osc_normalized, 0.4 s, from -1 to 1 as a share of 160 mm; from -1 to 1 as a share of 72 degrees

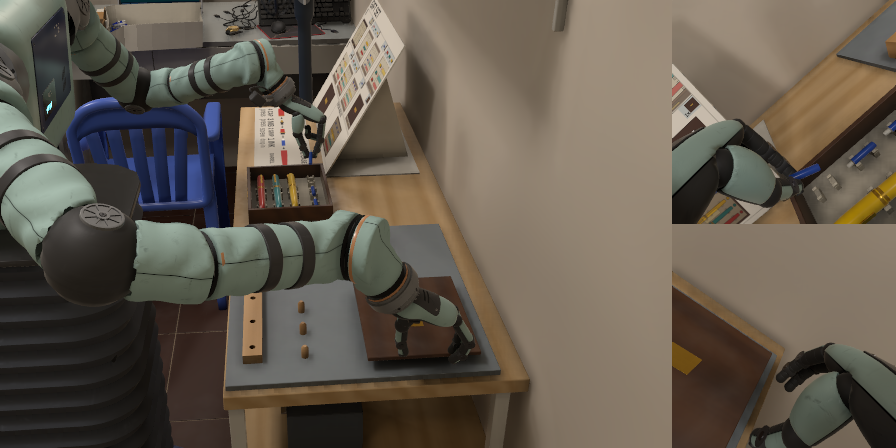R 579 -329 55, 0 17 -99, 99 -14 -2, 49, tips 13 8 105, 20 70 105, 5 71 106. L 468 272 70, 1 -10 -99, -100 -2 0, 0, tips 13 -33 105, 14 -47 106, 6 -37 53. Base. Camera 392 -1082 661, 8 87 -48, 100 -9 0

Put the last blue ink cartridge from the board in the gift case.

[0.000, 0.000, 0.000, 0.000, 0.000, 0.000, -0.23, 0.000, 0.000, 0.000, 0.000, 0.000, 0.000, 0.000, 0.000, 0.000, 0.001, 0.006, -0.086, -0.002, 0.001, 0.001, 1.00, 0.006, -0.004, -0.001, 0.000, 0.000, 0.000, 0.000, 0.000, 0.000, 0.000, 0.000, 0.000]
